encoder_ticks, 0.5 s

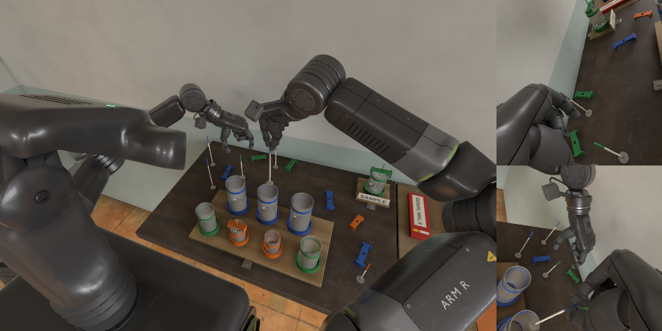R joints 112 39 -75 108 95 -72 26, 441 -43 289, 5 5 -100, 65 76 7, 0, tips 15 37 124, 16 53 126, 7 44 73, -10 40 65, -21 39 58. L joints 82 36 -61 85 89 -70 -16, 568 109 142, 3 -6 -100, -50 86 -7, 40, tips 15 -9 124, 15 -85 126, 7 -43 74, -10 -40 66, -21 -39 60. Torso joints 254. Base. Camera -5 -198 652, 66 32 -68, 39 -92 -6
3326,2486,1195,3282,3125,1225,2345,0,15,37,124,16,53,126,7,44,73,-10,40,65,-21,39,58,2979,2461,1349,3017,3055,1250,1868,40,15,-9,124,15,-85,126,7,-43,74,-10,-40,66,-21,-39,60,254,0,0,2048

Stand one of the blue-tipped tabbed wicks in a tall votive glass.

3319,2487,1195,3309,3119,1231,2365,0,15,39,124,17,51,125,7,44,73,-10,40,65,-21,39,59,2979,2461,1349,3019,3054,1250,1869,40,15,-9,124,15,-85,126,7,-44,74,-10,-40,66,-21,-40,59,254,0,0,2048
